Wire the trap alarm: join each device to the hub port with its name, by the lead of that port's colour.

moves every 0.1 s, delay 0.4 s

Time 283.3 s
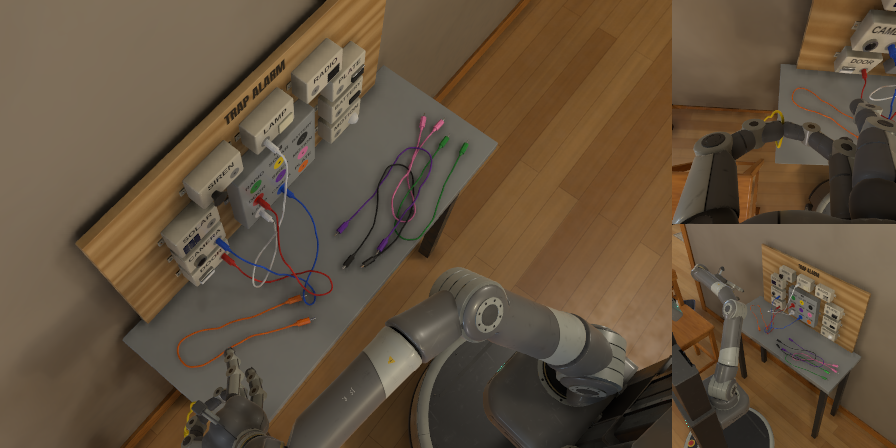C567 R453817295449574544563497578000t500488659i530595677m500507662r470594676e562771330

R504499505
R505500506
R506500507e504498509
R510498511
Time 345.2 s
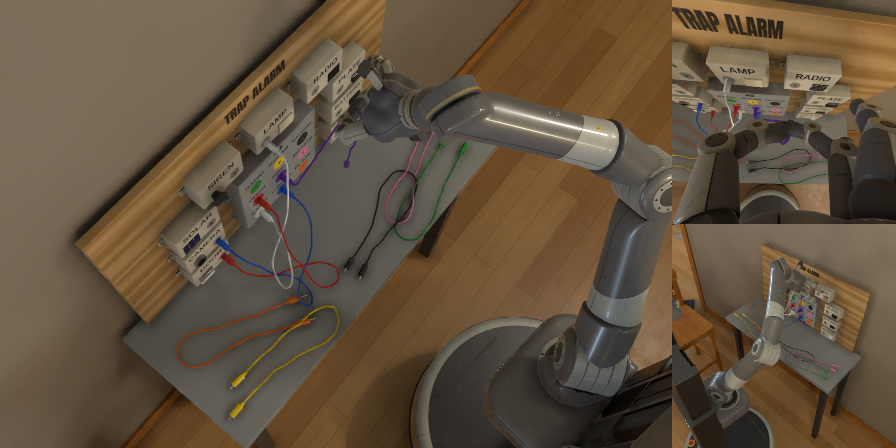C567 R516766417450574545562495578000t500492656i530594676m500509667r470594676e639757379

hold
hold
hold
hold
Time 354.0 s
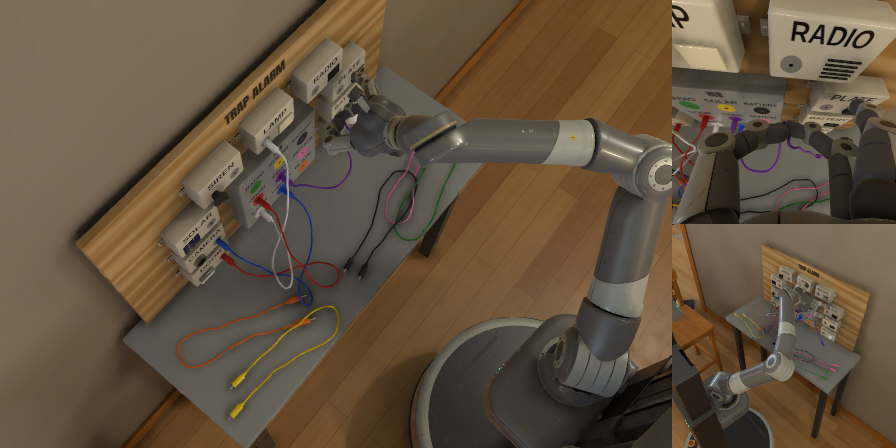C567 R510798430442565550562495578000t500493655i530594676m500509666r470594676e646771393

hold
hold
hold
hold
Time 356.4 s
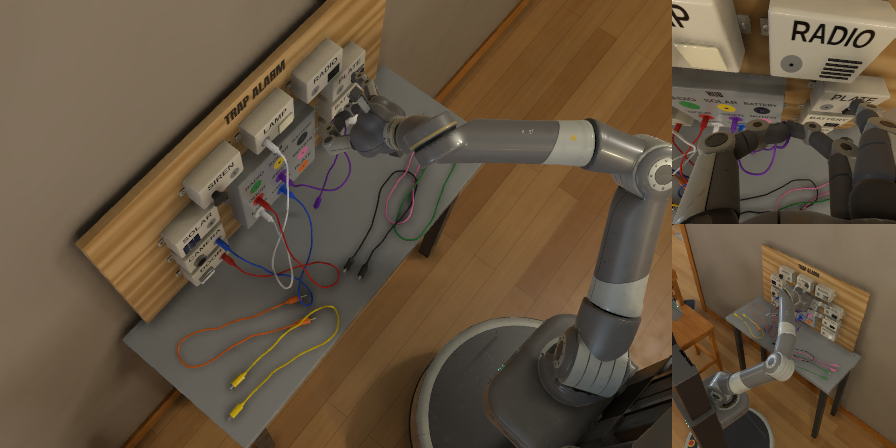C567 R510798430442564550562495578000t500493655i530594676m500509666r470594676e647771393

hold
hold
hold
hold
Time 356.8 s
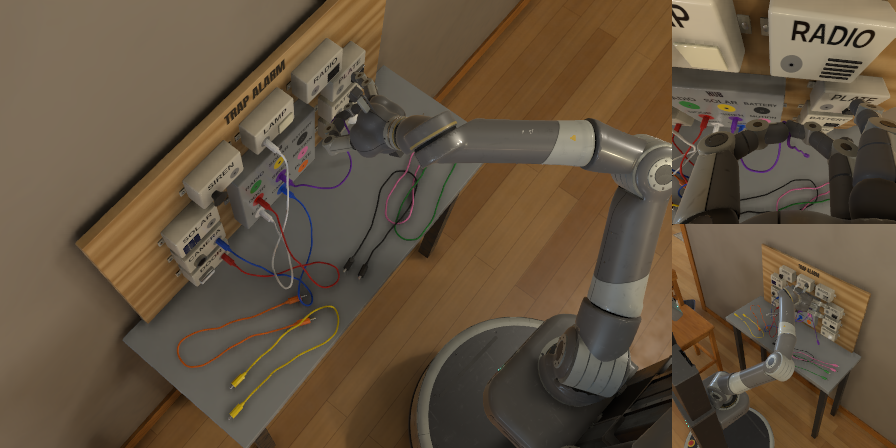C567 R510798430442564550562495578000t500493655i530594676m500509666r470594676e647771393

hold
hold
hold
hold
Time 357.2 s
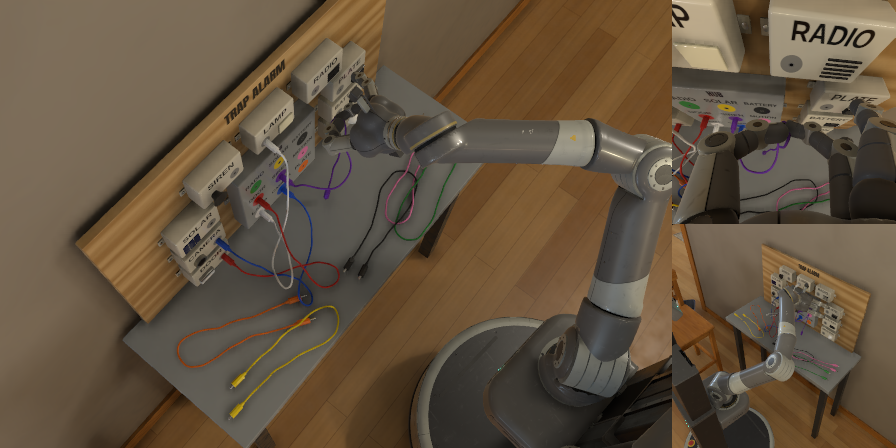C567 R510798430442564550562495578000t500493655i530594676m500509666r470594676e647771393

hold
hold
hold
hold
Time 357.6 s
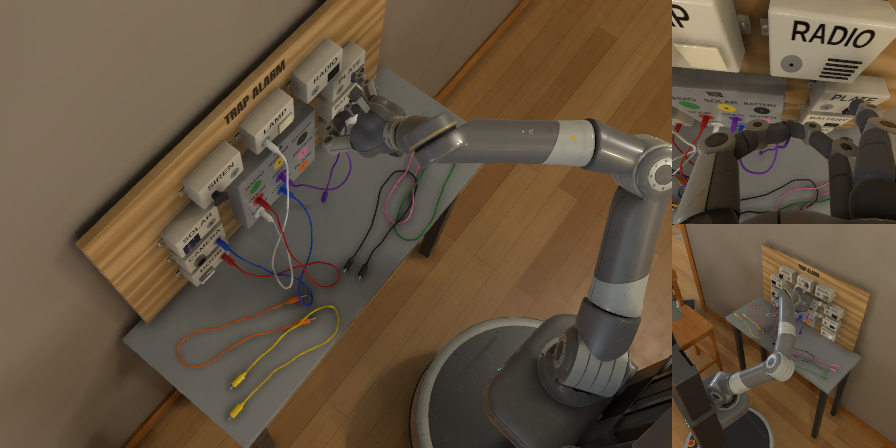C567 R510798430442564550562495578000t500493655i530594676m500509666r470594676e647771393

hold
hold
hold
hold
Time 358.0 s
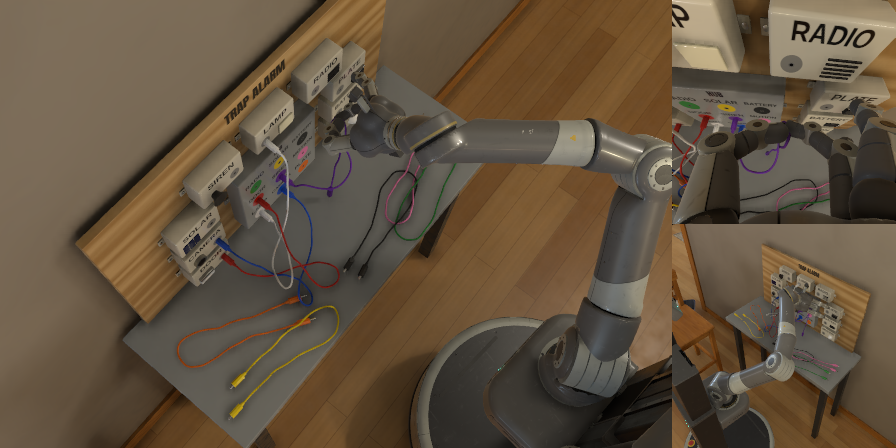C567 R510798430442564550562495578000t500493655i530594676m500509666r470594676e647771393

hold
hold
hold
hold
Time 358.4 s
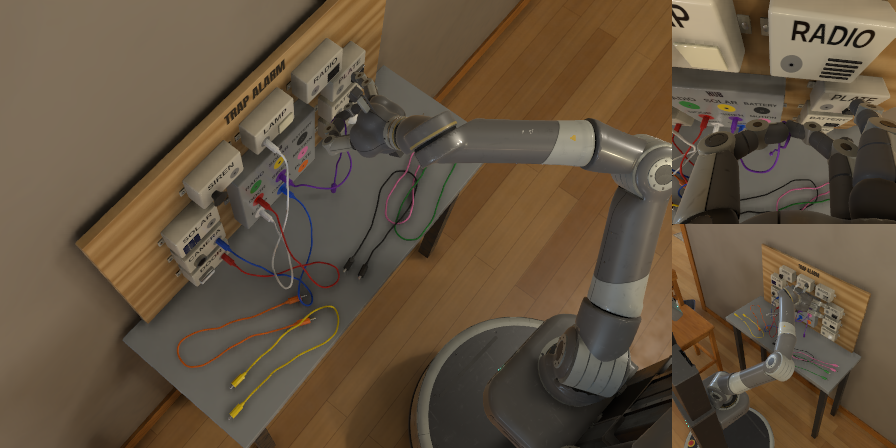C567 R510798430442564550562495578000t500493655i530594676m500509666r470594676e647771393

hold
hold
hold
hold
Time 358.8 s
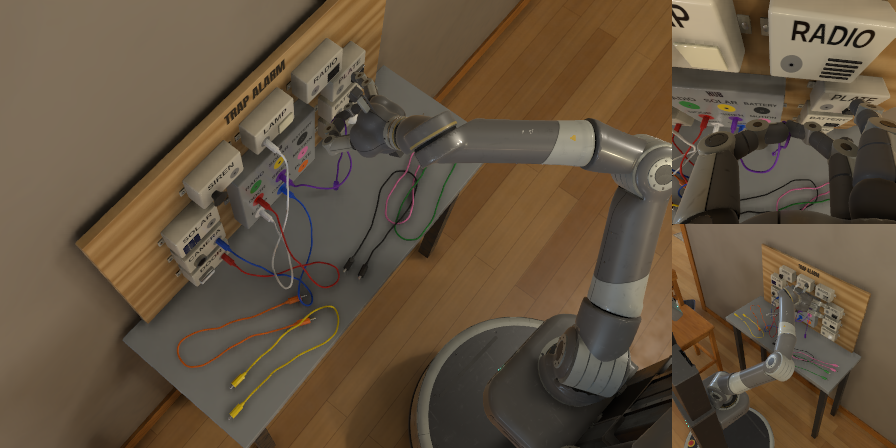C567 R510798430442564550562495578000t500493655i530594676m500509666r470594676e647771393

hold
hold
hold
hold
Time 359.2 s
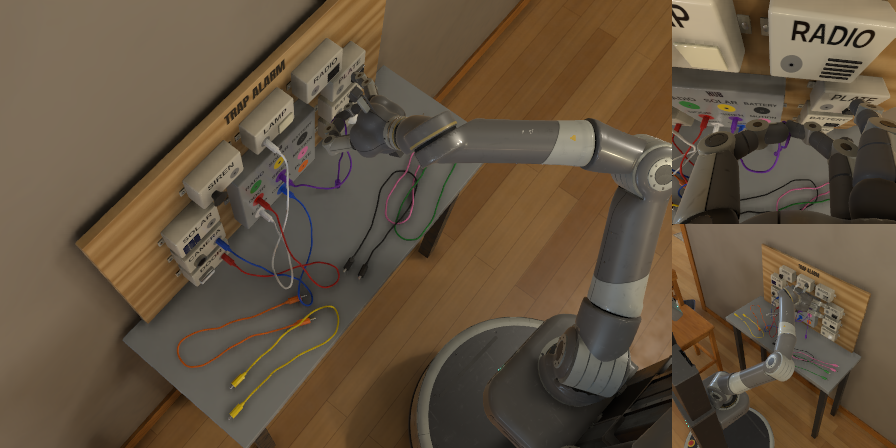C567 R510798430442564550562495578000t500493655i530594676m500509666r470594676e647771393

hold
hold
hold
hold
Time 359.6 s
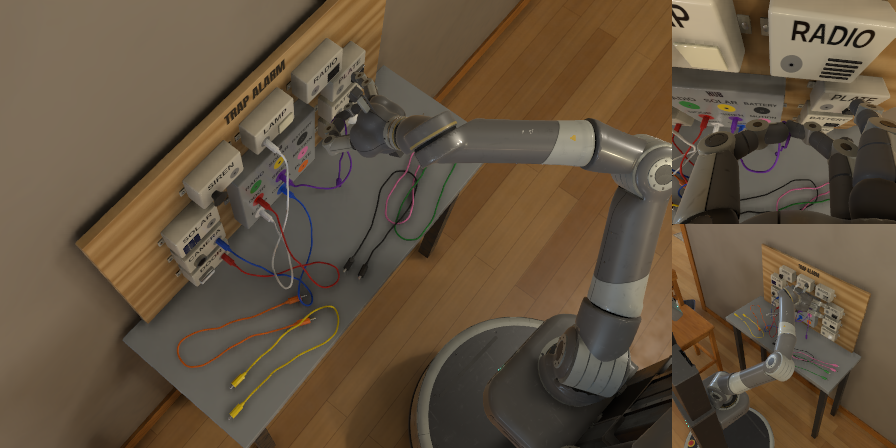C567 R510798430442564550562495578000t500493655i530594676m500509666r470594676e647771393

hold
hold
hold
hold
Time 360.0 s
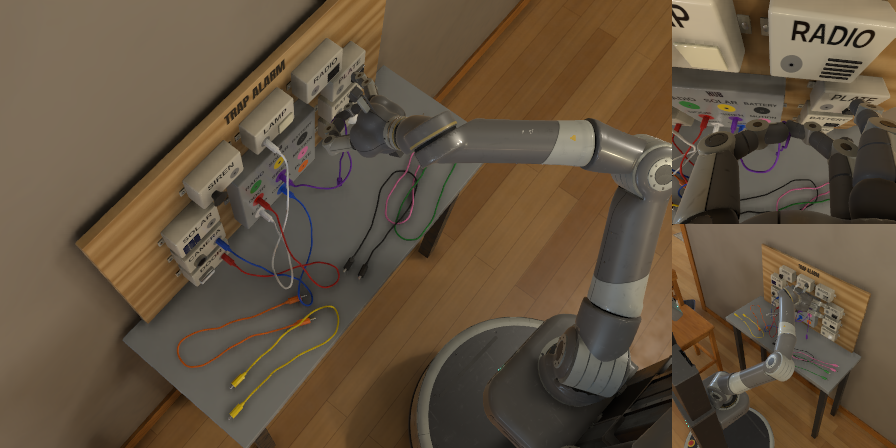C567 R510798430442564550562495578000t500493655i530594676m500509666r470594676e647771393

hold
R501502500
R501504501
R502507501
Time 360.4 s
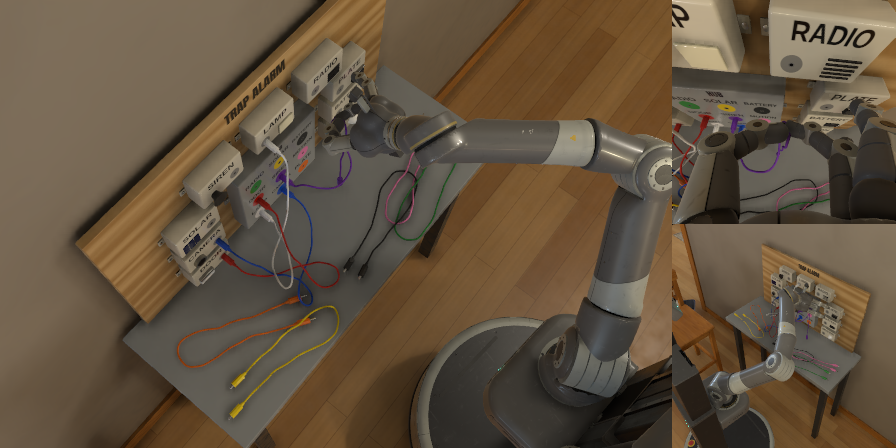C567 R510798430442564550562495578000t500493655i530594676m500509666r470594676e647771393

R502508501e502505503
R502508501e502505504
R502509501e502504503
R502509501
R502509501
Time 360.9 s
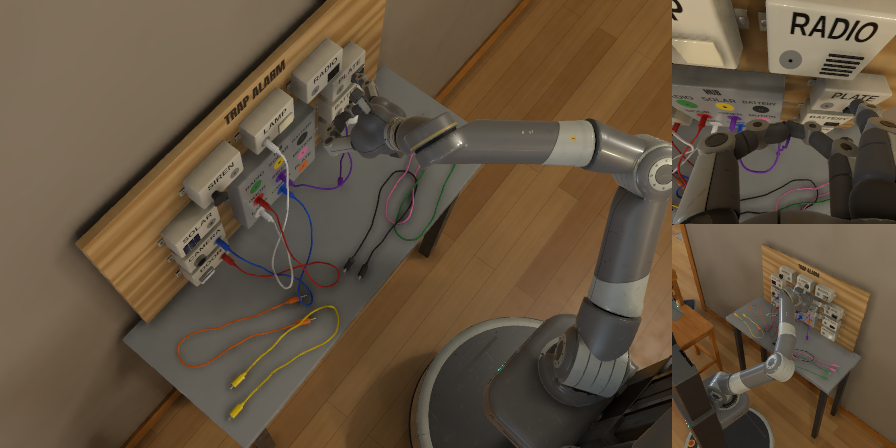C567 R510799430442565550562495578000t500493655i530594676m500509666r470594676e647772394

R502509501
R502510501500501500500
R502510501
R503508500
